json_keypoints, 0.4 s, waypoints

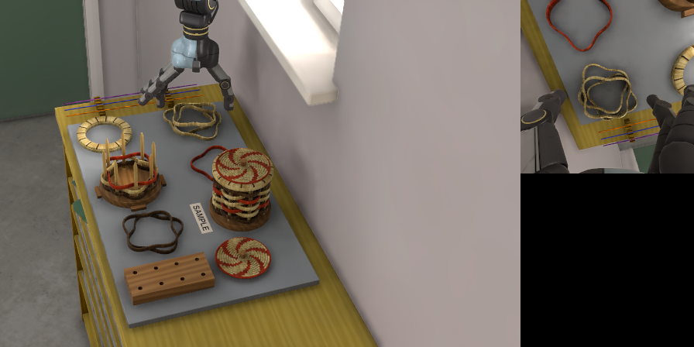R 805 309 92, -6 -13 -99, -90 43 0, 144, tips 0 -85 176, 30 124 157, 0 82 178, -30 122 159. Base. Camera 119 -1235 1315, 38 66 -65, 89 -45 7
{"arm": {"points": [812.0, 324.5, 210.9, 879.4, 274.1, 92.4, 731.1, 344.1, 91.8], "thumb": [0.0, -84.9, 175.6], "index": [30.3, 124.3, 157.2], "middle": [0.0, 82.4, 178.2], "ring": [-30.3, 122.5, 159.0]}, "base": [0.0, 0.0, 0.000]}

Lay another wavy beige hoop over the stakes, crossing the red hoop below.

{"arm": {"points": [808.7, 321.9, 197.5, 874.9, 275.0, 79.6, 733.7, 341.0, 77.2], "thumb": [0.0, -79.4, 175.6], "index": [30.3, 124.0, 156.8], "middle": [0.0, 77.4, 178.2], "ring": [-30.3, 124.5, 157.0]}}
